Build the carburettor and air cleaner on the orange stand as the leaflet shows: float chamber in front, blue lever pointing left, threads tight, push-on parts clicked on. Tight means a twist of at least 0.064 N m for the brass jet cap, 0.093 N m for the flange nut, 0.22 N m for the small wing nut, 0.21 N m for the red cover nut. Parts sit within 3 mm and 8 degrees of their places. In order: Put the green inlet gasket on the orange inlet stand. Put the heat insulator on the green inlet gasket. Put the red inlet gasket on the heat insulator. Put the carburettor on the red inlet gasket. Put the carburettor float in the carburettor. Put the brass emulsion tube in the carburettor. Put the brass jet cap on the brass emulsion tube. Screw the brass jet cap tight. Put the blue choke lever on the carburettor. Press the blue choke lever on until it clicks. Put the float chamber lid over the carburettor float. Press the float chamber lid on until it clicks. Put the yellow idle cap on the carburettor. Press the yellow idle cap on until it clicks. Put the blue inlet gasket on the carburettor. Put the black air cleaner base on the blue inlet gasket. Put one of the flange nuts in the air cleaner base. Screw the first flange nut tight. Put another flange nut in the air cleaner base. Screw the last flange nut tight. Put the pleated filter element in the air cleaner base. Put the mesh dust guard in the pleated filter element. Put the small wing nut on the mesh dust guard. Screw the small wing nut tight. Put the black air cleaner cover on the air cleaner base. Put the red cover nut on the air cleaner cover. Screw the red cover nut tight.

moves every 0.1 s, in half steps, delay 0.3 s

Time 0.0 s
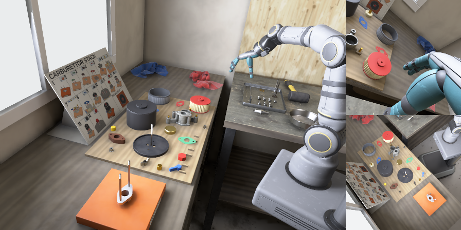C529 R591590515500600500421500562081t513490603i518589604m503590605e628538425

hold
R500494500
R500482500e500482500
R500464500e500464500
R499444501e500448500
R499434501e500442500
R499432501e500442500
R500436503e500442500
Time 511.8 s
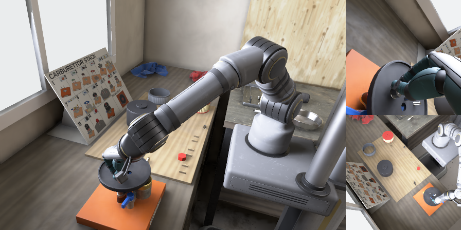C529 R479616371510599514421500561000t520543601i515545605m505537561e559540390

R508500499m500500497
hold
Rt495512494m500500498
Rm500500498
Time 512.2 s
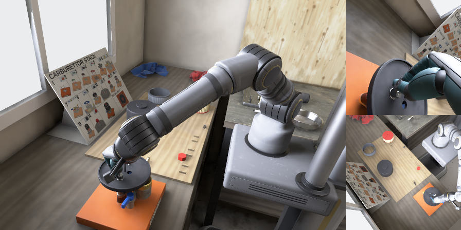C529 R479616371512599512432500573000t521544600i515544604m505537557e556543388

Rm500500498
Rm500501498
R503498501500500500500
hold
Rt494510494
Rt495510493i503481490
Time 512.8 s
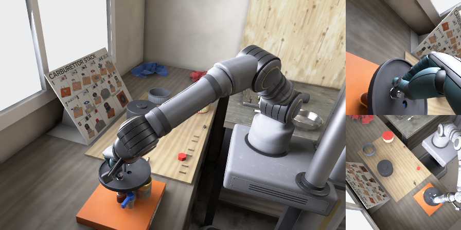C529 R479616371512599512433499574000t522545600i515544604m505537553e556544388

hold
R501498502t495508494i502483492m500500499
Rt493500499i500491497m500500498
R503498501t492493502i498499501
Rt493491502i498503501m500500501
Rm500500503
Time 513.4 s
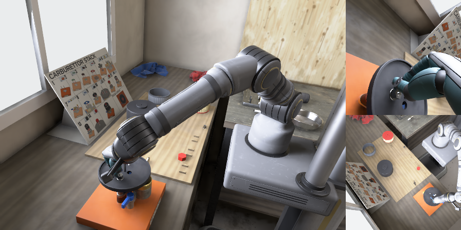C529 R478616372512599512433499574000t523545599i515542604m505538552e556544388

Rm500499504
Rt495497501m500499503
R501498502m500499503
Rm500500502
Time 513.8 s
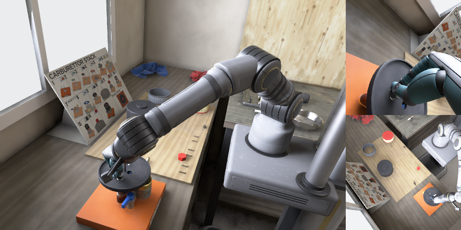C529 R478616372512599512433499574000t520538601i514544606m505538553e556544388

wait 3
Rt495496501i498504501m500500501
Rt495490502i497509502m500500504
Rt495485502i497513502m500500505
Rt495485502i498510500
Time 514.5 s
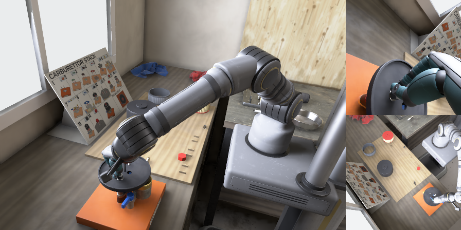C529 R478616372512599512433499574000t520537601i514544606m505537557e556544388

Rt493486502i499506499
Rt491488503i499503499m500500501
Rt492493502i500501498
Rt499500501
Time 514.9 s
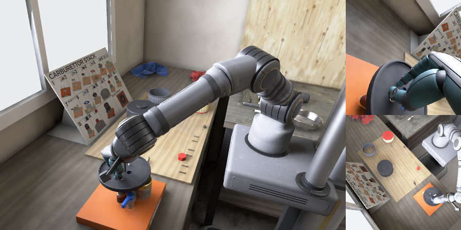C529 R478616372512599512433499574005t519528602i512554608m505537562e556544388

Rt502504500
hold
R503494501
R504488500t501502500
